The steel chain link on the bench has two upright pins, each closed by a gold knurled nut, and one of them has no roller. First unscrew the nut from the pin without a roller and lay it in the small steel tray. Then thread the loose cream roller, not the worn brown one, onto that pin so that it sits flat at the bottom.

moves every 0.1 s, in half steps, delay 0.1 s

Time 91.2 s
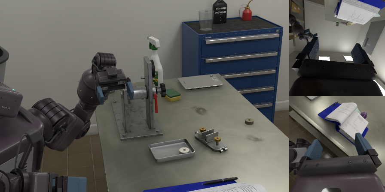C523 R455624416565548559576461448094e382651332 L472629545529542414594501533094e419685605

hold
R499494502 L499496502
R496482502498500499500e493484505 L497486503498500499500e503492503
R495468503e484470510 L495474503e506482505
R493458505500500497500e476458516 L495462503500500497500e508470509
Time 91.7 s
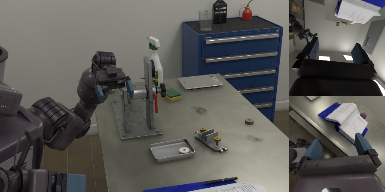C523 R454620416565548558576460448094e381647333 L471626546530541414595501533094e420683605

R496454502e475454518 L496456502e511460512
R500448500500500500500e479448519 L500448500500500500500e516452516
R500450500e482450519 L500448500e514454514
R500456500e480454517 L499456502e509458511
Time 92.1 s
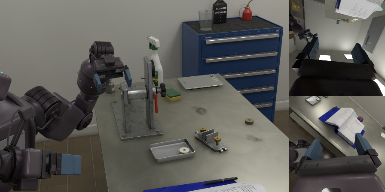C523 R453608417566548558575459448094e376636337 L470615546530540414595500533094e423673608

R501460498e480456514 L500460500e506462508
R501462498e483458514 L501462498e505462507
R502466501e483462514 L501464498e503464505
R501464498e484460513 L500462500e505462504
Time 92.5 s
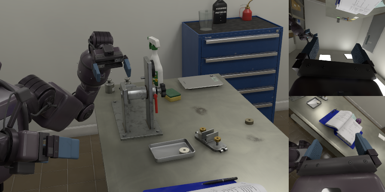C523 R453599417566548558575460448094e372627340 L470606546530541414595500533094e425665610

R501464498e485458511 L501460498e505462504
R501464498e488458511 L501460498e505460504
R501464498e488460511 L503462500e503462503
R501464498502500501500e489460509 L503462500e503460503
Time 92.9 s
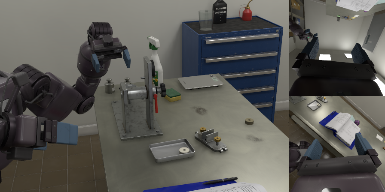C523 R454592417566548558575460448094e369618342 L471598546530541414595500533094e426656611

R503464500e492460509 L501462498502500501500e504460501
R504464498e494458508 L501462498e504458501
R503464497e492458506 L503462500e503460500
R501464498499500502500e493458505 L501462498e503460500
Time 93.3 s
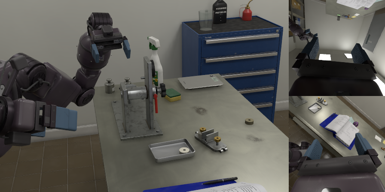C523 R454584416565548558576461448094e367610344 L471590545529541414595500533094e426648611

R501462498e496458505 L501462498e504462498
R501466498502500501500e495462503 L501464498e503464497
R501474498e493468502 L501472498e497470495
R501484498e494478500 L500484500e495482493
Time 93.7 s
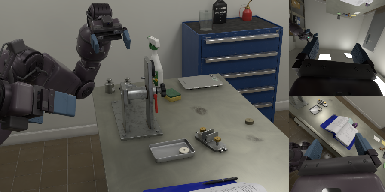C523 R455577416565548559576461448094e366601345 L472582545529541414595500533094e427640610

L500494500e500494494
Le503500497
hold
hold
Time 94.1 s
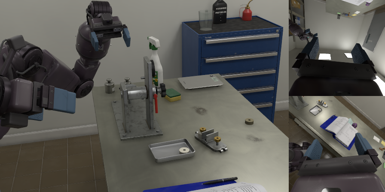C523 R455576416565548559576461448094e366600345 L472582545530541414595500533094e426640609

L518514500510502498460
L538530498521504494460
L555544497527508489460
L564552499532510487500
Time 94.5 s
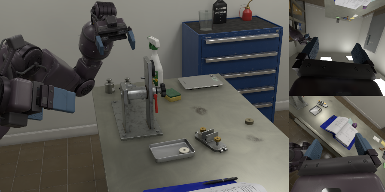C523 R455576416565548559576461448094e366600345 L479587545529551419595492529094e429638610

L568556500533510489500
L567556501536512488500
L567556501536514488500
L568556503535514490460
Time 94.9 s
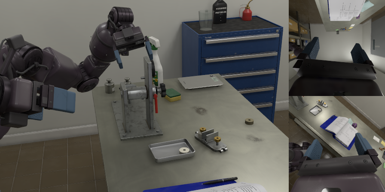C523 R455576416565548559576461448094e366600345 L495601544526570433596477514070e434633611

L567556504535514490460
L567556504535516490470
L566556506533516491500
L567556507535516493500
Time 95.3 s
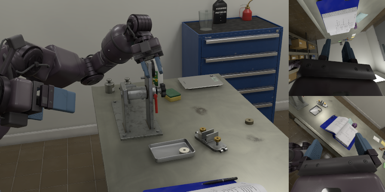C523 R455576416565548559576461448094e366600345 L508612545524581447595470498033e440626612

L566556509535518493500
L565556510534518494500
L563556512532518496500
L565556513534520497500
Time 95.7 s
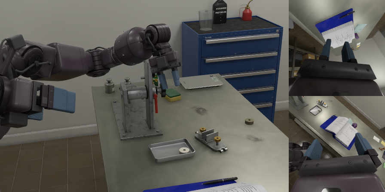C523 R455576416565548559576461448094e366600345 L521624547522592466593470477033e448618611

L564556514533520499500
L564556517531520500500
L561558520531522500500
L562558523533522501500e544488469
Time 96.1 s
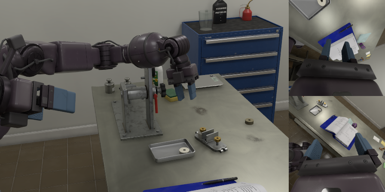C523 R455576416565548559576461448094e366600345 L535637551518597486587478456033e458611606

L562560526531522503500e545500462
L562560526530522505500
L562566532529524506500
L561574536525526508500
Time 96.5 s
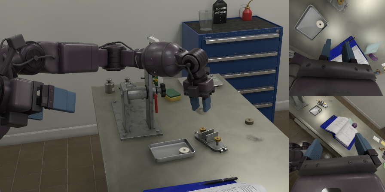C523 R455576416565548559576461448094e366600345 L548650557513599506579493439033e467611598

L557582541518528510500
L551586545510528513500
L538588548496524515500
L527584549486522514500
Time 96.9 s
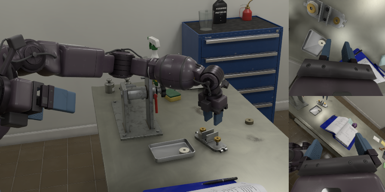C523 R455576416565548559576461448094e366600345 L559671568504600509564505423033e474616588

L515566541484516510500e510530469
L507544526485510506500
L501524511489506504500
hold
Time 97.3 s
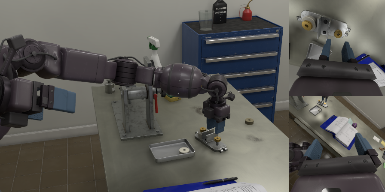C523 R455576416565548559576461448094e366600345 L560679573499600500558501419033e475620583

L500502500
hold
L502502501
L509514502501500498500
L516528506
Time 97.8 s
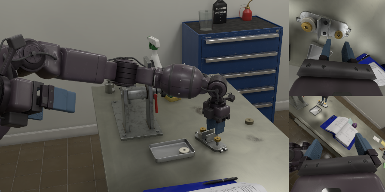C523 R455576416565548559576461448094e366600345 L561680573499600500558500419033e476621581

L515534504500500497500
L509534502
L502532501
L502528501
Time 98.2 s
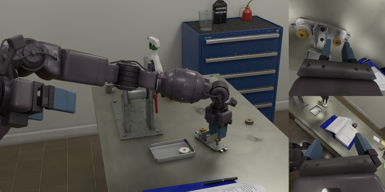C523 R455576416565548559576461448094e366600345 L563687574500600500558500419033e478623576

L500518500
hold
hold
L500498500500500500484
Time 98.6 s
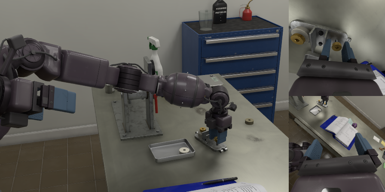C523 R455576416565548559576461448094e366600345 L563690574501600500558500419033e478624575

hold
hold
hold
hold
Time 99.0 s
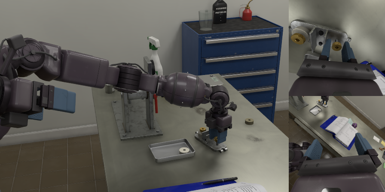C523 R455576416565548559576461448094e366600345 L563690574500600500558500419026e478624575

hold
L500500500500496500500
L500502500500484500500
L500504500500466500490
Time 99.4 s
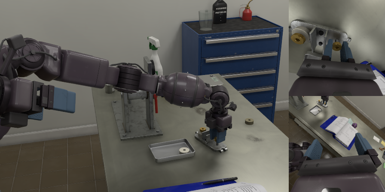C523 R455576416565548559576461448094e366600345 L563690574500600500560500420025e478624575

L500504500500436500500
L500504500500410500500
L500504500500396500500
L500502500500394500500e498512493
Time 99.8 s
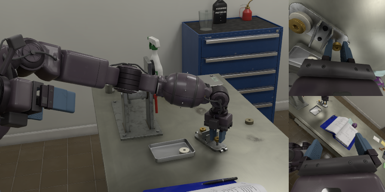C523 R455576416565548559576461448094e366600345 L563690574500600500595500469024e478624575

L501502498500394500500
L501502498498394499500
L503500500498394499500
L503500500500396500500
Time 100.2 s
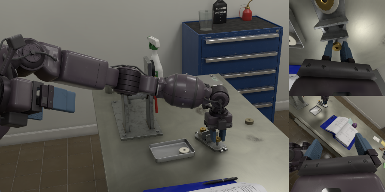C523 R454576416565548559576461448094e366600345 L563690574500600500593500537024e478626574

L503498500500396500500
L501498498498394499500e497510497
L500498500498394499500
L500498500500396500500
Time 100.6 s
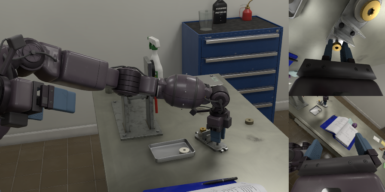C523 R455576416565548559576461448094e366600345 L563690574500600500541500591024e478627573

L500498500500396500500
L502496501500396500500
L502496501500396500500e499510492
L502496501500394500500
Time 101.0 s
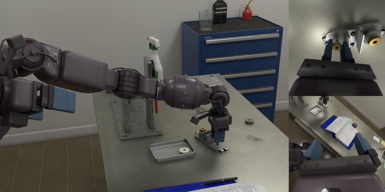C523 R455576416565548559576461448094e366600345 L563690574500600500457500590024e478629572

L498496499500394500500
L500496500500396500500
L500496500500396500500
L500496500500396500500
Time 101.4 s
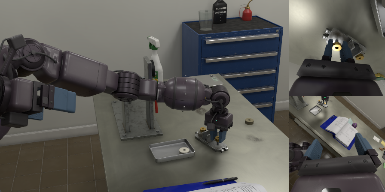C523 R455576416565548559576461448094e366600345 L563690574500600500406500533024e477630571

L499496502500396500500e496512489
L499496502500394500500
L498496499500394500500
L500496500500396500510
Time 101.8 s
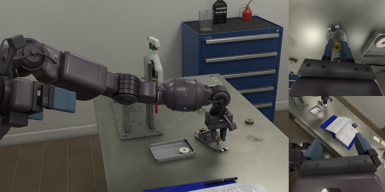C523 R455576416565548559576461448094e366600345 L563690574500600500406500466024e477632568

L500496500498396499506
L500496500500402500500
L497498500500438500500
hold
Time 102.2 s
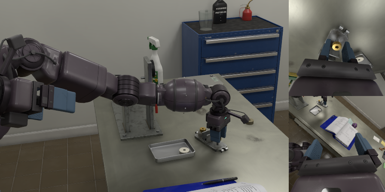C523 R455576416565548559576461448094e366600345 L563689574500600500451500413034e477633568

L500502500
hold
R500500500
hold
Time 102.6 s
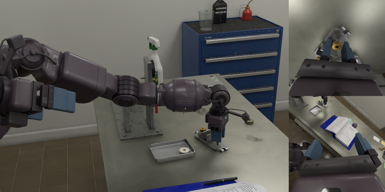C523 R455576416565548559576461448094e366600345 L563689574500600500455500411030e477633568

hold
L500484500
L498468499500508500500
L500474500500546500500
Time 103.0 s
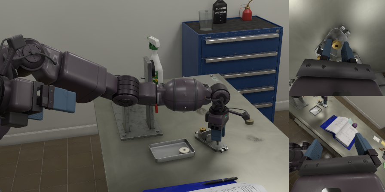C523 R455576416565548559576461448094e366600345 L563685574501600500449500414030e476633569

L499492502500586500500e499494507
L500500500500606500500e500494506
L501502498502612501500
L500500500502612501500
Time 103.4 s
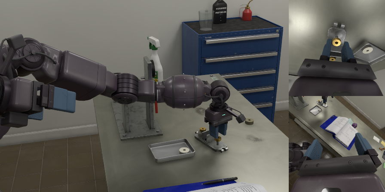C523 R455576416565548559576461448094e366600345 L563685574500600500406500465030e477631571

L500498500500612500500
L500500500500612500500
L500500500500612500500e499496507
L500500500500612500500
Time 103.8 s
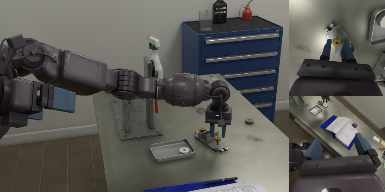C523 R455576416565548559576461448094e366600345 L563685574500600500416500555030e477629573

L498502499500612500500
L500500500500612500500
L500500500500612500500
L500500500500610500500e500494503
